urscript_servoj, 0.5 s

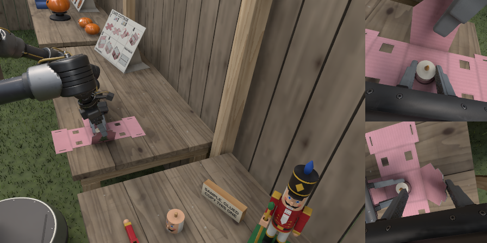R joints 105 4 -108 111 -69 -10 3, 495 -20 92, 30 8 -95, 22 -98 -1, 78. L joints 48 37 -59 111 -54 -12 -118, 484 59 20, 17 -75 -64, -98 -21 0, 36. Torso joints 670. Base. Camera 512 -1007 819, 26 78 -57, 97 -24 10
servoj([1.8339, 0.0770, -1.8875, 1.9312, -1.2063, -0.1746, 0.0525]) # right
rq_move(74) # right
servoj([0.8462, 0.6534, -1.0327, 1.9458, -0.9408, -0.2028, -2.0520]) # left
rq_move(171) # left
set_torso([0.670])
set_base([0.000, 0.000, 0.0000])

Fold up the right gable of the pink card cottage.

servoj([1.8133, 0.0155, -1.9488, 2.0365, -1.2261, -0.4268, 0.2153]) # right
rq_move(190) # right
servoj([0.8439, 0.6484, -1.0392, 1.9363, -0.9429, -0.2123, -2.0590]) # left
rq_move(193) # left
